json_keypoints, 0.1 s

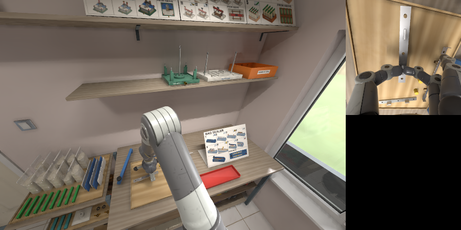R 539 142 71, 7 1 -100, 99 11 7, 0, tips 0 -13 157, 30 100 175, 0 9 159, -30 100 175. Base. Camera 26 131 886, 81 -25 -53, -29 -96 0
{"arm": {"points": [529.7, 140.3, 190.2, 528.7, 140.6, 69.8, 548.5, 142.7, 71.3], "thumb": [0.0, -13.1, 157.1], "index": [30.3, 99.8, 174.6], "middle": [0.0, 8.5, 159.3], "ring": [-30.3, 99.7, 174.7]}, "base": [0.0, 0.0, 0.000]}

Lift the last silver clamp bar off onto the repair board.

{"arm": {"points": [525.3, 142.5, 161.1, 524.2, 143.2, 40.7, 544.0, 145.3, 42.2], "thumb": [0.0, 3.2, 146.8], "index": [30.3, 99.5, 174.8], "middle": [0.0, -16.8, 140.9], "ring": [-30.3, 99.4, 174.8]}}
